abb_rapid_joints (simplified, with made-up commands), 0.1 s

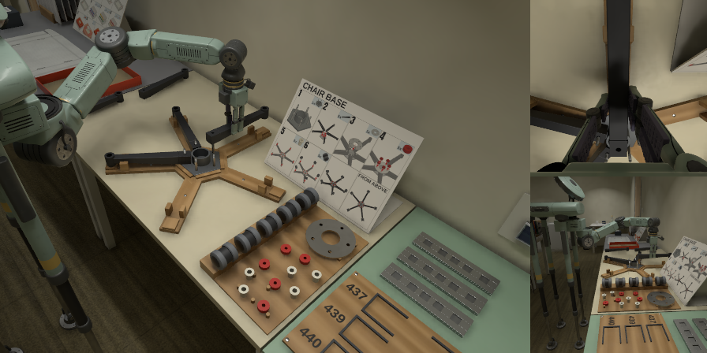R joints -33 110 88 90 69 92 -57, 749 -132 101, 0 0 -100, -1 -100 0, 28. Torso joints 531. Base. Camera 40 -957 828, 55 51 -66, 72 -70 6
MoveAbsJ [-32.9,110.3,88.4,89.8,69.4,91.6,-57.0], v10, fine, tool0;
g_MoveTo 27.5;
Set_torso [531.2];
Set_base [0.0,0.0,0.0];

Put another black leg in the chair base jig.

MoveAbsJ [-33.0,109.5,89.2,90.7,70.3,90.5,-57.4], v60, fine, tool0;
g_MoveTo 0.0;
Set_base [-0.2,-0.1,0.0];
